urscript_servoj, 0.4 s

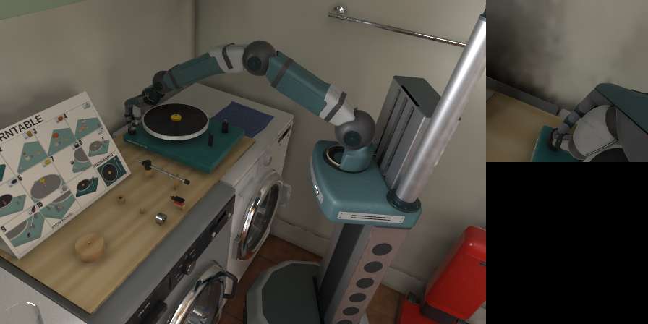R joints 22 60 63 18 23, 773 -254 939, 16 19 -97, 77 -64 0, 0, tips 15 37 124, 16 56 125, 6 44 75. Torso joints 670. Base. Camera 427 886 1678, -5 -80 -60, -100 0 9
servoj([0.3779, 1.0410, 1.0950, 0.3200, 0.3975])
rq_move(255)
set_thumb([0.015, 0.037, 0.124])
set_index([0.016, 0.056, 0.125])
set_middle([0.006, 0.044, 0.075])
set_torso([0.670])
set_base([0.000, 0.000, 0.0000])

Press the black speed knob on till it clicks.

servoj([0.3793, 1.0066, 1.1120, 0.3408, 0.3963])
set_thumb([0.016, 0.037, 0.124])
set_index([0.017, 0.056, 0.125])
set_base([0.000, 0.000, 0.0001])
